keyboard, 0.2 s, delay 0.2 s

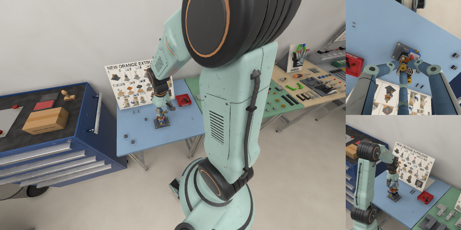R -58 537 401, 0 100 1, -98 0 -18, 23, tips 0 -19 147, 17 9 146, -17 10 146. Base. Camera 678, 0 82 58, 100 0 0

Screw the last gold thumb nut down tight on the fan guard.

> q24
